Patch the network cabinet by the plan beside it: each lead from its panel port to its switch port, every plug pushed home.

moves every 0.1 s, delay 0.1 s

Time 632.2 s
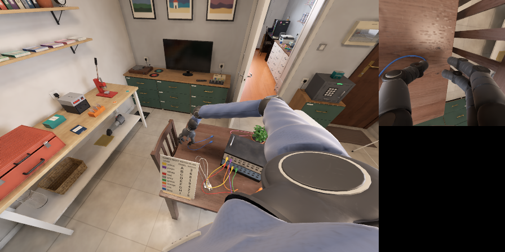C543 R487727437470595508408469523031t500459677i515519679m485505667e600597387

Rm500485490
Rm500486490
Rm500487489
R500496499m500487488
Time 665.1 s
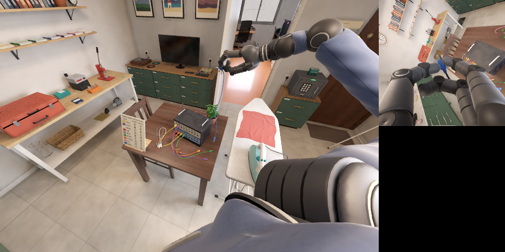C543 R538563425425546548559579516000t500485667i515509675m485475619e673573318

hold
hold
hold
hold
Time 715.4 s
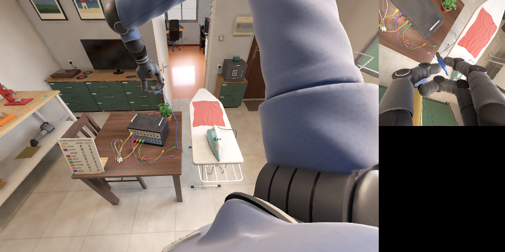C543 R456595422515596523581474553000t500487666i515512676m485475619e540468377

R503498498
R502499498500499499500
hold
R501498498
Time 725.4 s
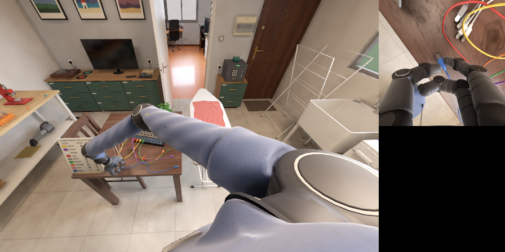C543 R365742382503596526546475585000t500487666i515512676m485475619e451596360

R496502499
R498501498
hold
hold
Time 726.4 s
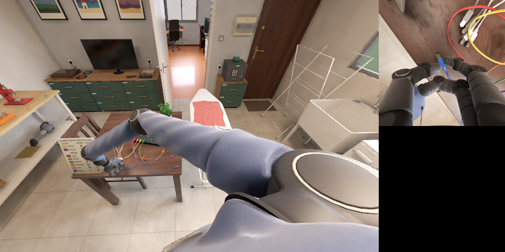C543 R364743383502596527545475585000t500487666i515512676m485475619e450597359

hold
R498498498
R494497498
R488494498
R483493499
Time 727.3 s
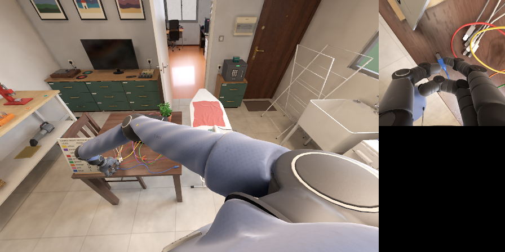C543 R354743382502596527545475586000t500487666i515512676m485475619e443600349

R498500500
R498500498
hold
hold
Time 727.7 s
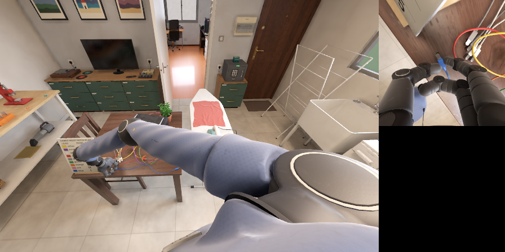C543 R353743383502596527545475586000t500487666i515512676m485475619e441600347

hold
Rt500484504i500510500
Rt500486502
Rt500488500i500511501
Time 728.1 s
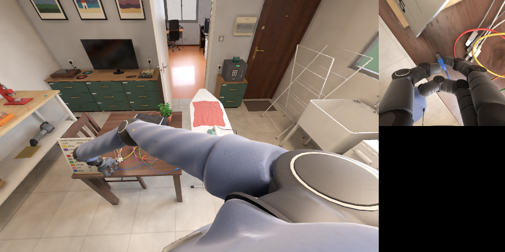C543 R353743383502596527545475586000t500482668i515514675m485475619e442600347

Rt500488499i500509502
Rt500490498i500502502
Rt500495499i500499501
Rt500501499
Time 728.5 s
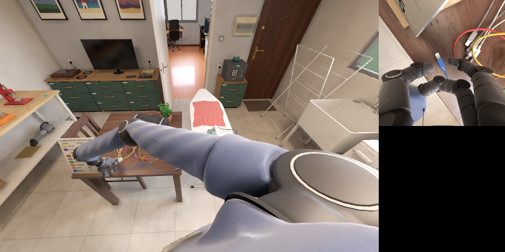C543 R353743383502596527545475586008t500469666i515523677m485475619e442600348

Rt500509499i500498500
hold
hold
R501487499i500499501
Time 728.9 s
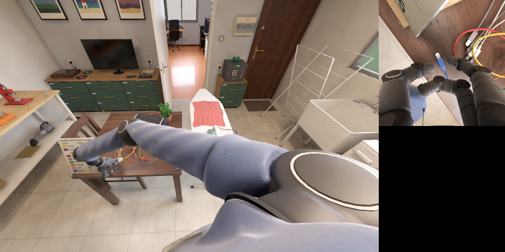C543 R353743383502596527545475586000t500476665i515521677m485475619e442600347

R501476499
R501472500
R500476499
R500483499
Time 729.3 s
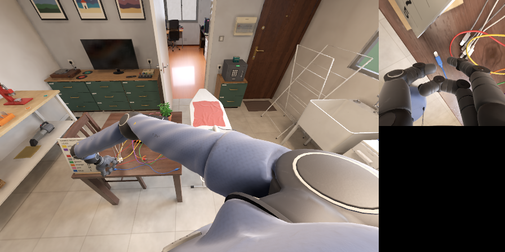C543 R353735383502596528545475585000t500477665i515520678m485475619e443593353

R500491499
hold
hold
hold
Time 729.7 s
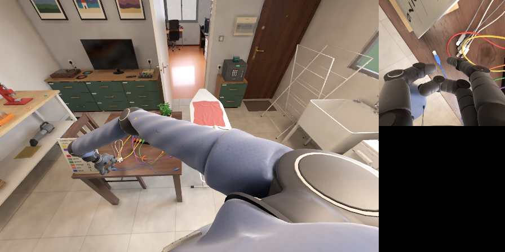C543 R353732383502596527545475586000t500477665i515520678m485475619e443591354

R502498499501501508500
R503496499502502516500
R506496500501502521500
R505498498500502525500
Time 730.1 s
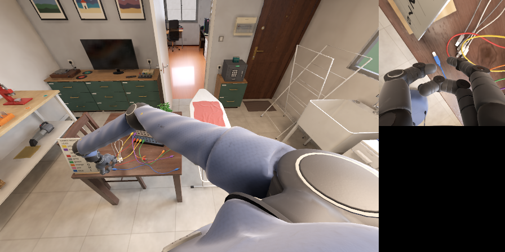C543 R353731383489595529550480584000t500477665i515520678m485475619e456589368

R505501499500502528500
R505502498499502529500
R505502497498501529500
R505502498497501530500e561529524
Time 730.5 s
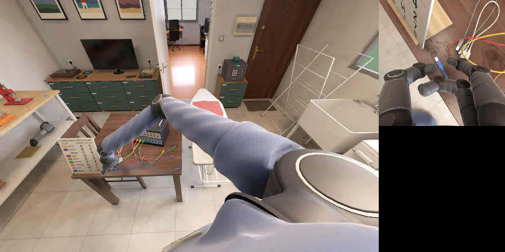C543 R354732382456585530557501582000t500477665i515520678m485475619e479593383

R505506498497500526500e552537513
R505515499498500519500e535536502
R502515499499500512500
R501510499
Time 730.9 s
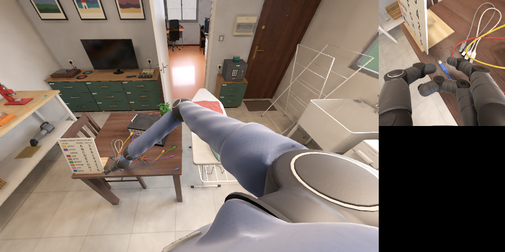C543 R354736381433569527555521581000t500477665i515520678m485475619e493605386

R500503499
hold
hold
hold
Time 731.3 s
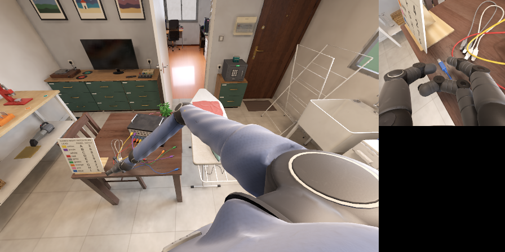C543 R355738381431567527554523581000t500477665i515520678m485475619e495606386

Rt500505501i500496500
Rt500504502
Rt500503503
hold
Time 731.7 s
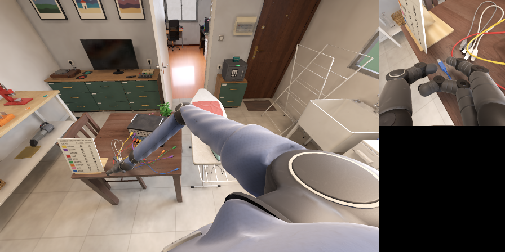C543 R355738381431567527554523581000t500480666i515517678m485475619e494606386

Rt500499502
hold
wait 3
R501504499501500501500
R501510499
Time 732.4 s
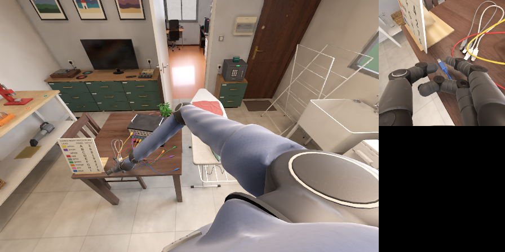C543 R355738381431566527554523581000t500480669i515516678m485475619e494607385

R501514498
R499511499500500501500
R498507499
R495502499
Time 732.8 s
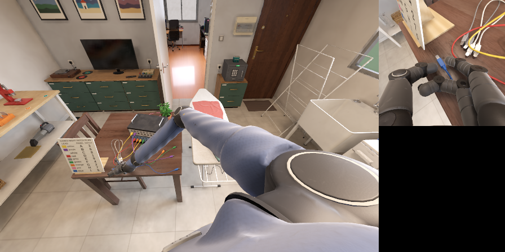C543 R355743381430566527553523581000t500480669i515516678m485475619e494610383

R494499498
R495499499
R496498499
R497498499
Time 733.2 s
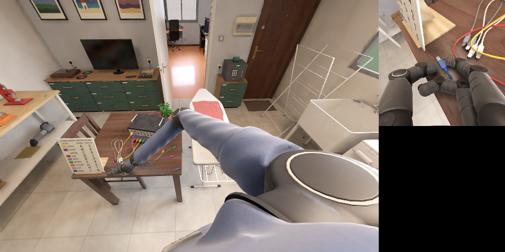C543 R353744381430566527553523581000t500480669i515516678m485475619e492611382

hold
R499499499
hold
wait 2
R500501499
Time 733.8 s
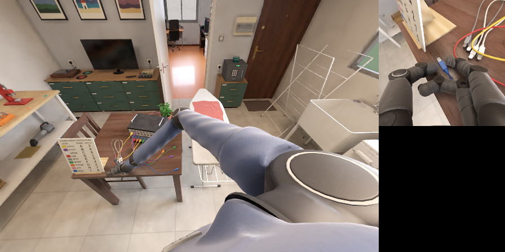C543 R352744381430566527553523581000t500480669i515516678m485475619e492611382

R500502499500500499500
R500502498
hold
R500499499
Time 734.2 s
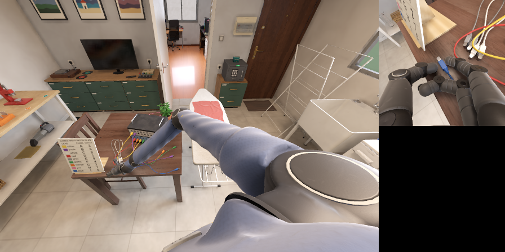C543 R352745381430566527554523581000t500480669i515516678m485475619e491612382

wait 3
R500499499
R500500499
hold
hold
Ri500501500
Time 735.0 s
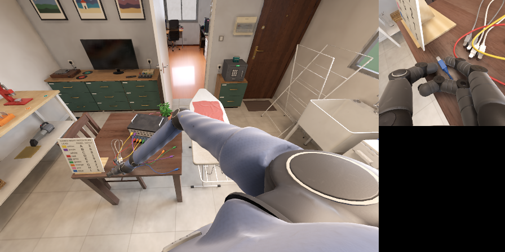C543 R352745381430566527554523581000t500480669i515516678m485475619e491612382

R500501498
Ri500502500
Ri500503501
Rt500502497
R500500499t500501497i500503502
Rt500509496i500498502
Rt500507500i500482492
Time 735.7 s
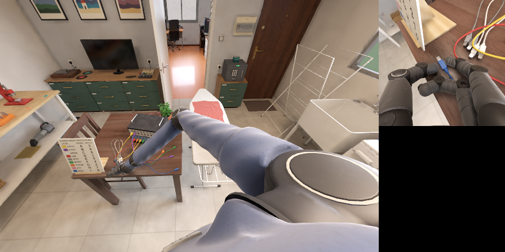C543 R352745382430566528554523581000t500482666i515516678m485475619e491612382

Rt500505502i500483492
Rt500502502i500486492
Rt500506500
Rt500509498i500488494
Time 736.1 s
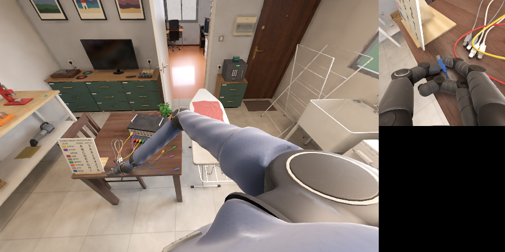C543 R352745381430566527554523581000t500486667i515510676m485475619e491612382

Rt500511496
Rt500513493
Rt500512494
Rt500511494
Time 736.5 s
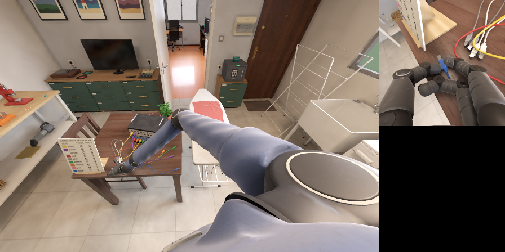C543 R352745381430566527553523581000t500488666i515513676m485475619e491612382

Rt500510494
hold
hold
R501496501498499500500
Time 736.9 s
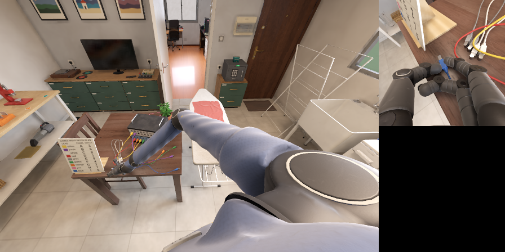C543 R352745381430566527553523581000t500488666i515513676m485475619e491612382

R503489503495499500500
R504477506490499500500
R506467507485499501500
R511460512484502501500
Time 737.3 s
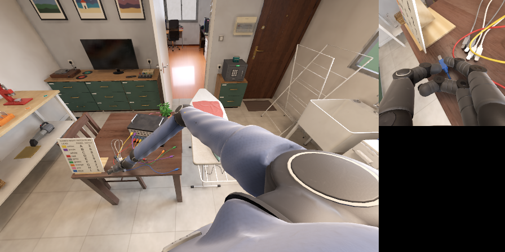C543 R354737383430569517552534578000t500489666i515513676m485475619e498606387

R514456513485507501500
R517456513489513501500
R520459515493519502500
R524466515495523502500
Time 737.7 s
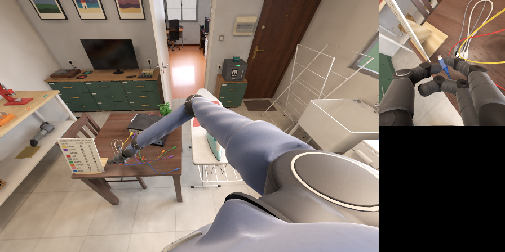C543 R361720389431570518564547561000t500489666i515513676m485475619e511598394

R526473517496526502500
R525482516496529503500
R524491514496531504500
R524498513496531504500
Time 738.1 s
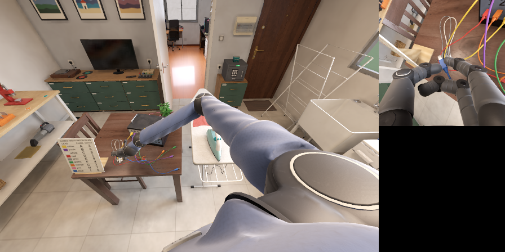C543 R372712397440569540580553528000t500489666i515513676m485475619e520601395

R526502515497531505500
R526505515497532505500
R524507515498532505500
R523509517499531506500
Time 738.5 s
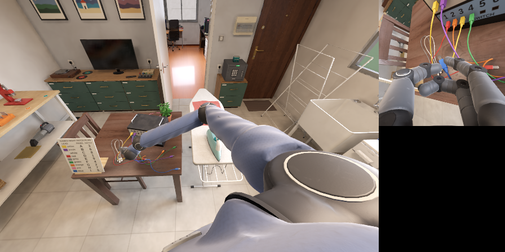C543 R382714405457569559579560488000t500489666i515513676m485475619e525615390

R524513519499530508500
R524518522499529510500
R522521524500527511500
R518519523501522515500
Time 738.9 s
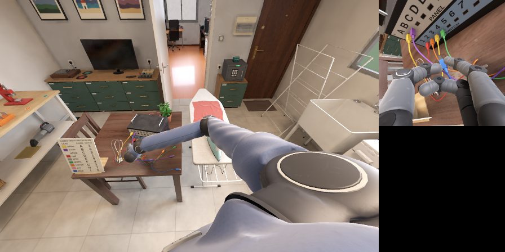C543 R392721415475566571559568457000t500489666i515513676m485475619e527629383

R515515519502517519500
R511510515504511523500
R509507510505504525500
R507504509506501526500
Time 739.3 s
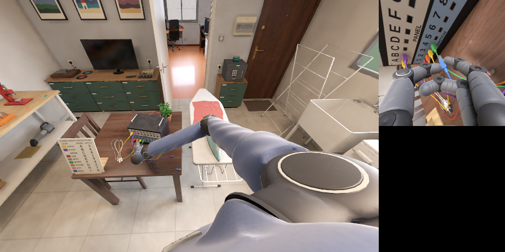C543 R397726422468555577527583452000t500489666i515513676m485475619e528622387

R506503508506500526500
R505503507506500526500
R506502507506500527500
R505503507506500528500
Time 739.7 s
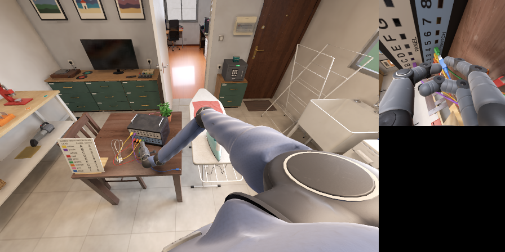C543 R399727426452534581493590458000t500489666i515513676m485475619e519616389

R504504512506500527500e485538476
R503505518506500524500e499552470
R504505516505501517500e505548472
R503503510504501511500e504534478
